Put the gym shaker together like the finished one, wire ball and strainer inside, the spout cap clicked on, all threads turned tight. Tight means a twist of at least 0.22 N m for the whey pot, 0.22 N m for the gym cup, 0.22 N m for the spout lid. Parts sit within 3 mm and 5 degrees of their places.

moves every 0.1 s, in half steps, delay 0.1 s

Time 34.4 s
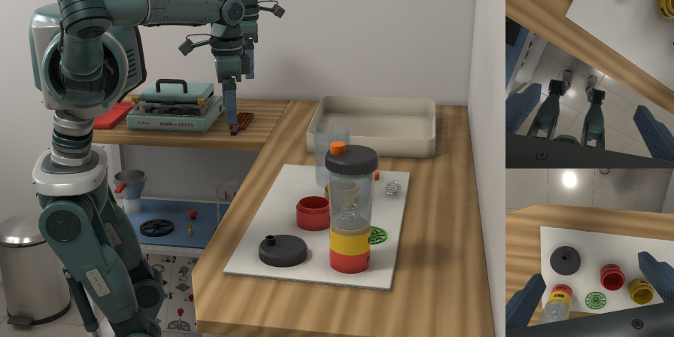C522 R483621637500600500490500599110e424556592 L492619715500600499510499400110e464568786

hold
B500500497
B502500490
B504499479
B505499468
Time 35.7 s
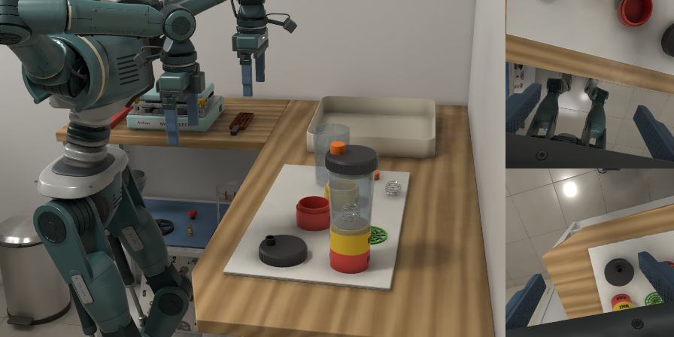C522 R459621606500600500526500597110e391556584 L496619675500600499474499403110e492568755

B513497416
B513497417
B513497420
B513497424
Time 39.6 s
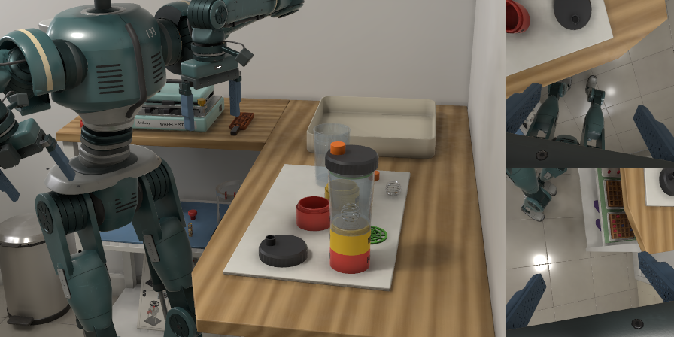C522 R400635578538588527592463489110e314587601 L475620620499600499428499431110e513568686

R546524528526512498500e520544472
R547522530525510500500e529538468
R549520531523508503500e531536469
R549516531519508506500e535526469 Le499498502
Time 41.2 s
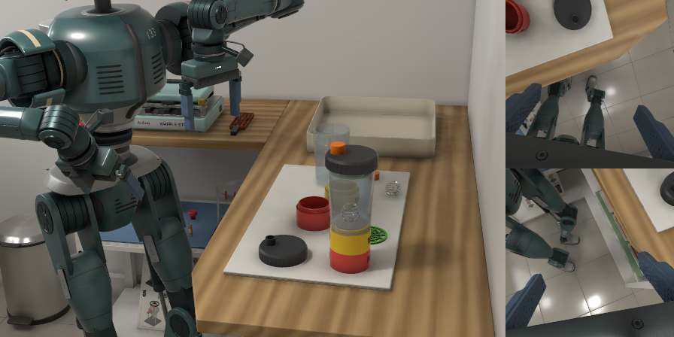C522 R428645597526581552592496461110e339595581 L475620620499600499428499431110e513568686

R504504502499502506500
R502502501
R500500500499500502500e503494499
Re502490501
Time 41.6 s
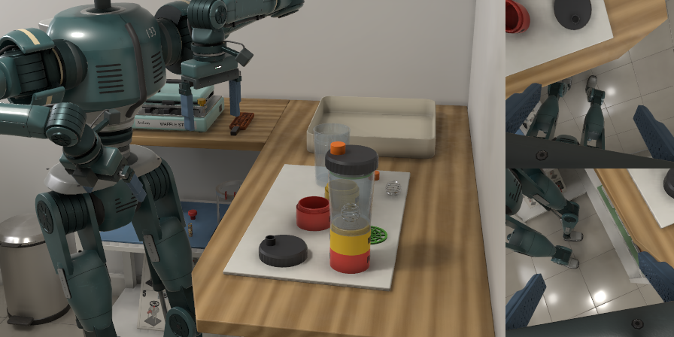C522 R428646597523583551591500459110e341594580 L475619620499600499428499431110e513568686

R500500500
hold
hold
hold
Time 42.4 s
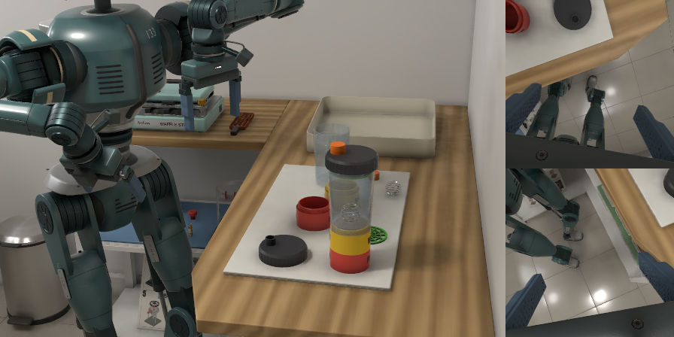C522 R428646597523583551591500459110e342590580 L475619620499600499428499431110e513568686

Re505470503
R504500502500502500500e508472502 L504502502500498500488
R524508515505510498500e514492496 L519514515500482500500
R548518533509520496500e522512489 L542530532500462500500
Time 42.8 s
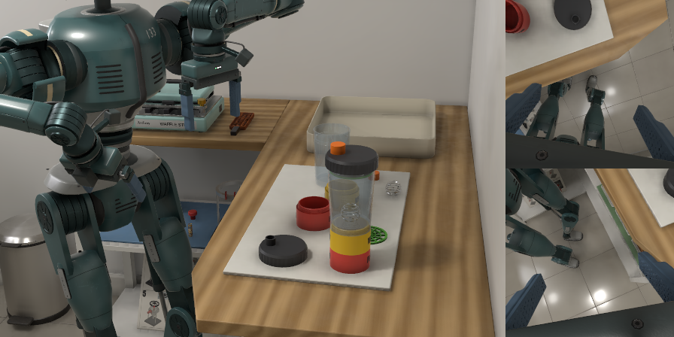C522 R428646597523583551591500459110e343584580 L475620620499600499428499431110e513568686

R575530550513530493500e530530482 L565550549500440500500
R594534562515538490500 L581560560500426500500
R602536567517542486500 L585566565500420500500
R604536568516542484500 L587566566500420500500
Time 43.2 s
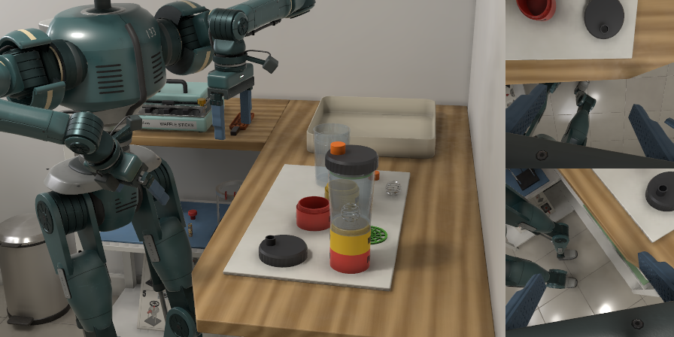C522 R442651607537577552581500442110e350588577 L487629629500600499459499409098e521571697

R605536566514544483500e589496482 L587564566501418498500e532522579
R605536566514544483500e625462493 L585564565501418498500e527522576
R596530561513538484500 L579558559500426500500e520522568
R584526555510534485500e672416535 L572554553500434500500
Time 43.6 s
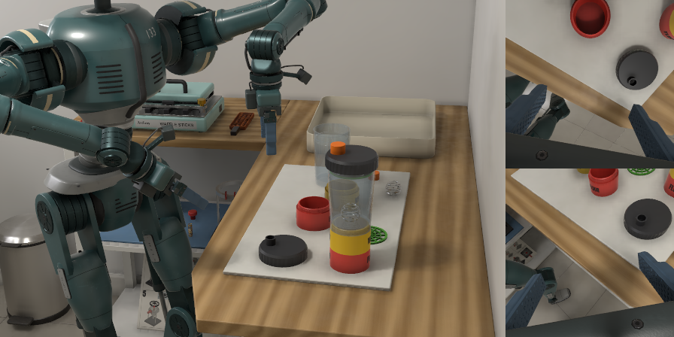C522 R464659621559567545560500420110e369586574 L505642642501600499517499401098e529576714

R579524547507534483500e665446549 L568550551500436500500
R587532545505538482500e650502547 L574556556500430500500
R596536554506540481500e626560537 L583562561500424500500
R602538560504542480500e607602533 L586564563502420501500
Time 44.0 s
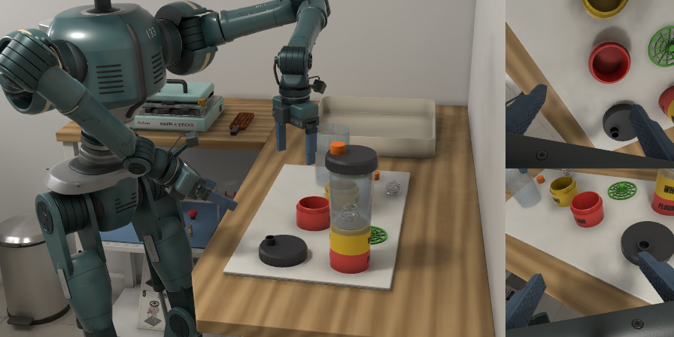C522 R481665632576557532539501408110e402577582 L520653654500600499561499421098e532581727

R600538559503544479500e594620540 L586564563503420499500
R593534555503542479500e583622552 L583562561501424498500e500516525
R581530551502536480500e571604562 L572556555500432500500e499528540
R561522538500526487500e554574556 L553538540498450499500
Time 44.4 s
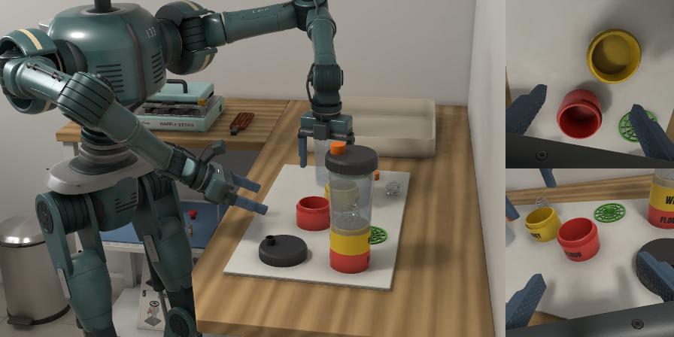C522 R501672643589544509510500400110e422599590 L539667667500600501594500466098e533587737

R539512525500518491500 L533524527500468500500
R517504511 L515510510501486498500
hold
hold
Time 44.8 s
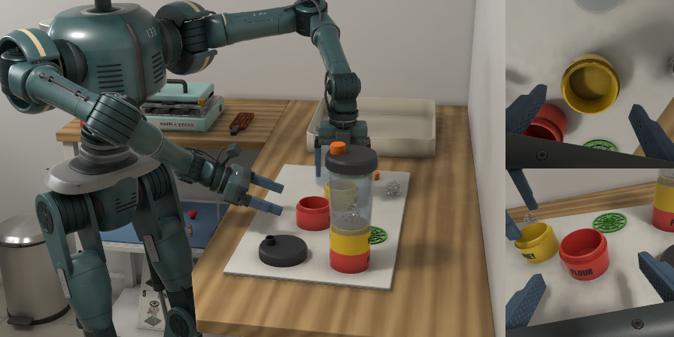C522 R510676649592538496496500400110e430610599 L547673673499600500600501492098e533591742

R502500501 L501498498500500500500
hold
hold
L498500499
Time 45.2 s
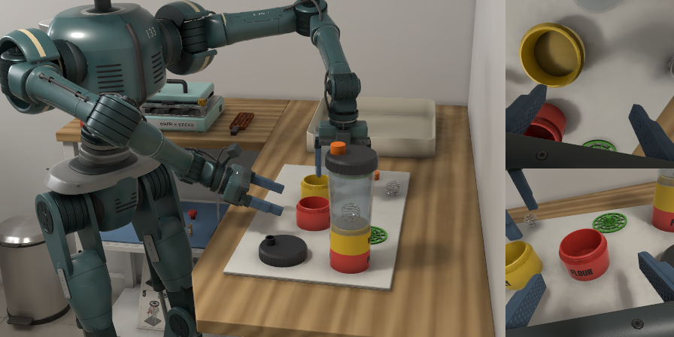C522 R510676649593538496496500400110e430610599 L547673673500600500600500492098e533591742

hold
R504502500 L496500503
R514510503 L485500510500504500500
R526518507 L472500519500506500500
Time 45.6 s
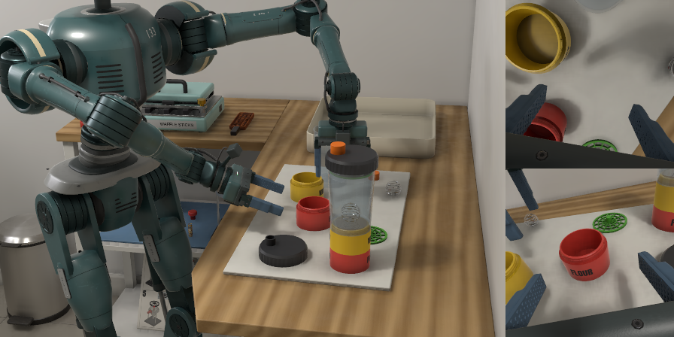C522 R511676649593538496496500400110e430610599 L546673673500600500600500492098e533591742

R535524510 L461500526500508500500
R543528510e510538524 L453500532500508500500
R549528506e505546523 L452504533500510500500
R551528503e504542523 L456512531500510500500
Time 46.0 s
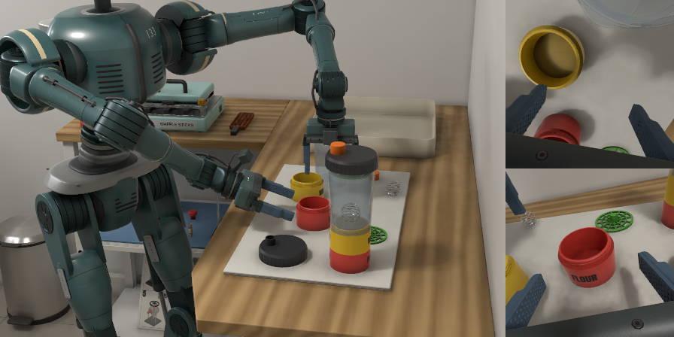C522 R518680651593538496496500400110e433615603 L539673678500600500599500487098e531591748

R549524502e505538525 L468532521500510500500e493522521
R543520501e502536522 L483548511500510500500
R533514498 L494554503499510502500
R520508497 L500550500500508500500
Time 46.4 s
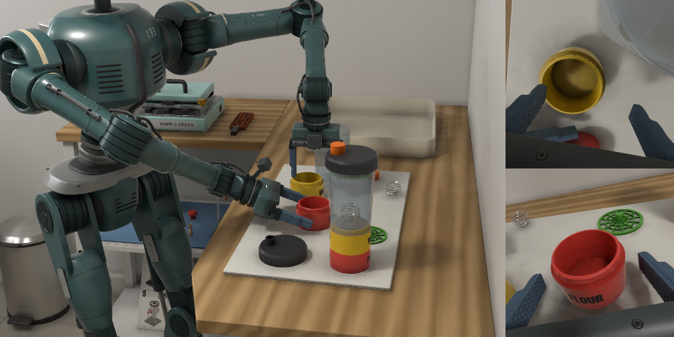C522 R528685651593538496496500400110e433624608 L532679682500600500598499480098e530595752

R510506499 L503556504501506498500
L505560507
L509560509503502490500
R505504498 L505504498500500500500
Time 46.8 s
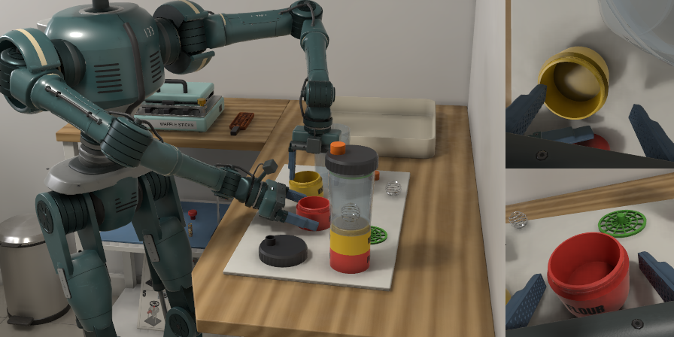C522 R530686651593537496496500400110e434625610 L531680681494600499597506475099e531596751

hold
hold
hold
hold
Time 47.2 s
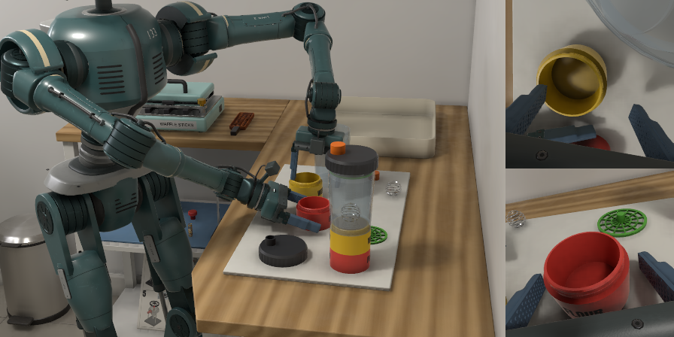C522 R531687651593538496496500400110e434625610 L532680681490599499596510475098e531596751

hold
hold
hold
L501494503500500496500
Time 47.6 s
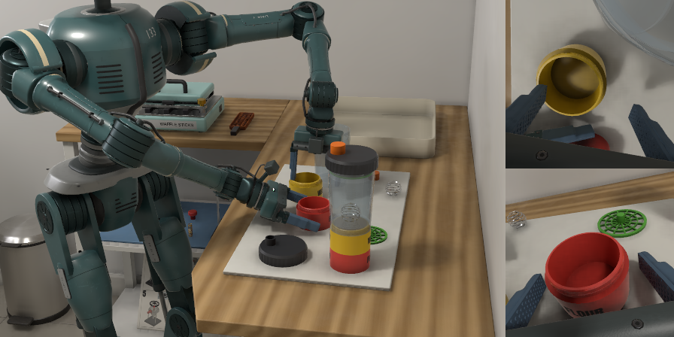C522 R531687651593538496496500400110e434625610 L532680681493600498597506475098e531596751

L501484503502500492500
L503472499501500489500
L503466499501500489500
L503472499502500492500
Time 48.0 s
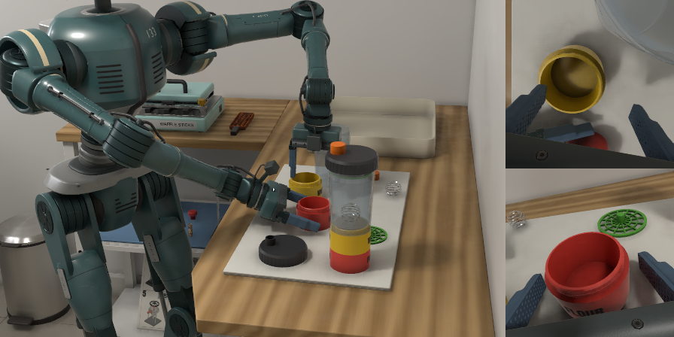C522 R531687651593538496496500400110e434625610 L532677681497600499597502475098e530595752

L501482503501500494500
L493492505
L484498512
L479500518
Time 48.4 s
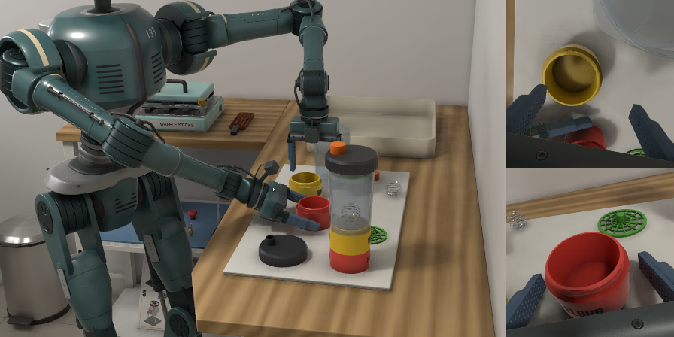C522 R531687651593538496496500400110e434625610 L531673681502600500597498475098e530594754

L475502521
L478502515
L485502510
L493500505
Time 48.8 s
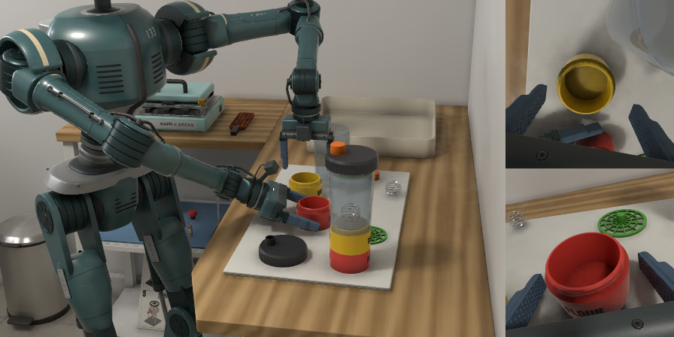C522 R531687651593538496496500400110e434625610 L527673685502600500597498475098e529595757

hold
hold
hold
L502512501e502494492
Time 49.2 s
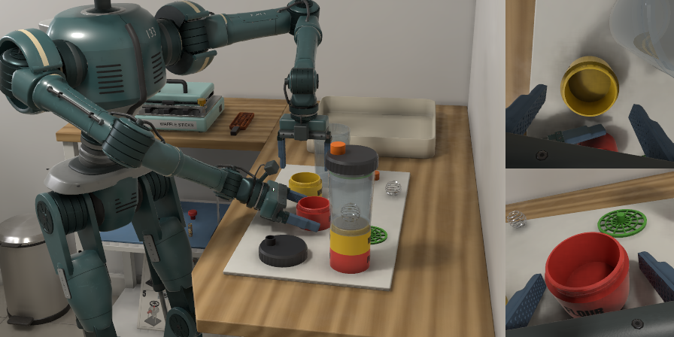C522 R531687651593538496496500400110e434625610 L526673686502600500597498475098e528595758

L502526501e504496489
L502538501502498501500e506508485
L500544500e507510488
L500544500499500502500
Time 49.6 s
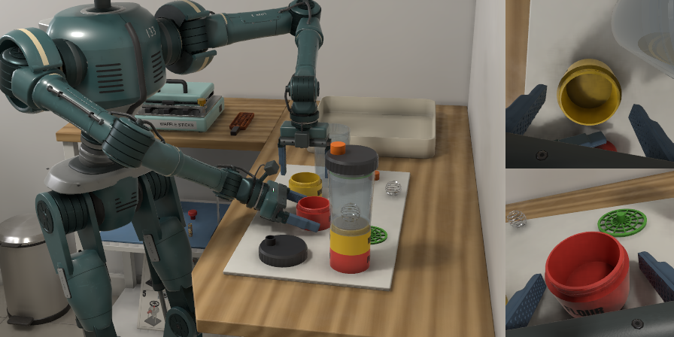C522 R531687651593538496496501400110e434625610 L526679686501600501597499476098e529595756

L500540500
L500530500499500502500
L500520500
L500510500
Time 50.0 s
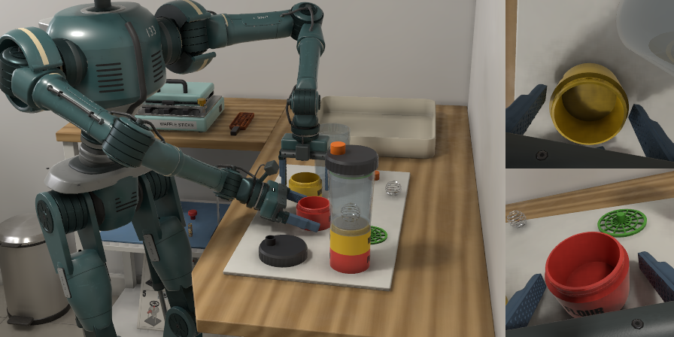C522 R531687651593538496496501400110e434625610 L526686686500600500597500476098e530597754

hold
L500500500
hold
R500500500500500500463 L500500500500500500460
L500500500502500501460
L500500500502500501460
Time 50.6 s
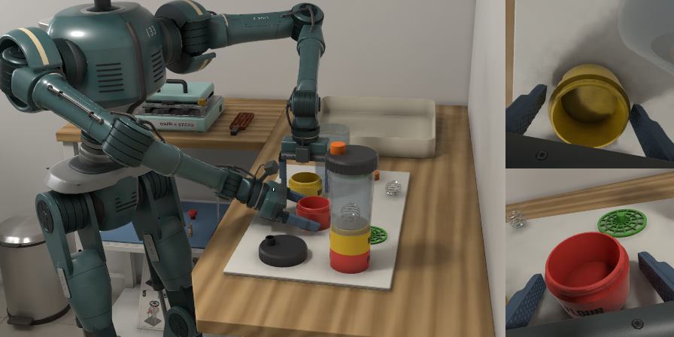C522 R531687651593538496496500400106e434625610 L526687686500600500597500476095e530598753

L500500500500500500460
L500500500500500500490
L500500500500500500490
L500496500500498500490
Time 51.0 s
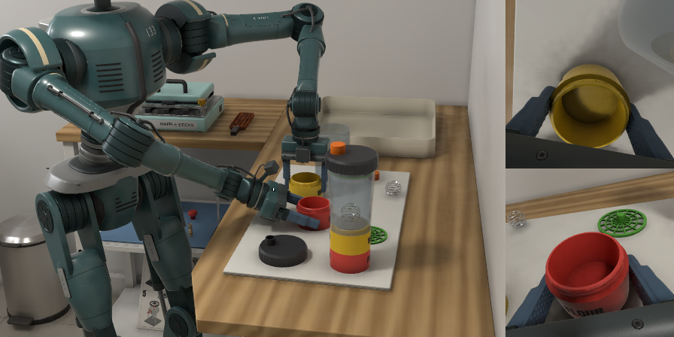C522 R531687651593538496496500400078e434625610 L526687686500600500597500476079e530598753

L500474500500482500500
L502448496500460500500
L508428489501430498500
L515420481501406498500
